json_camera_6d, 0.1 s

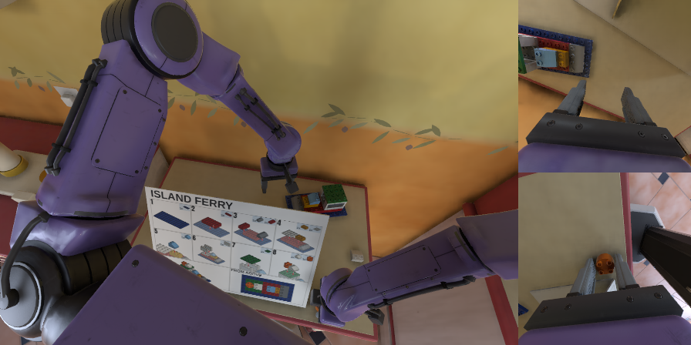R 167 351 632, 1 56 83, -19 81 -55, 36. L 53 43 732, 0 57 82, -99 10 -7, 65. Base. Camera 739, 0 -57 -82
{"right": {"position": [0.167, 0.351, 0.632], "rotation": [0.981, 0.156, -0.113, -0.193, 0.810, -0.553], "gripper": 0.036}, "left": {"position": [0.053, 0.043, 0.732], "rotation": [0.122, 0.816, -0.565, -0.992, 0.099, -0.071], "gripper": 0.065}, "base": [0.000, 0.000, 0.000]}

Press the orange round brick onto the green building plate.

{"right": {"position": [0.167, 0.351, 0.632], "rotation": [0.981, 0.156, -0.112, -0.192, 0.811, -0.553], "gripper": 0.020}, "left": {"position": [0.053, 0.043, 0.732], "rotation": [0.122, 0.816, -0.565, -0.992, 0.099, -0.071], "gripper": 0.065}, "base": [0.000, 0.000, 0.000]}
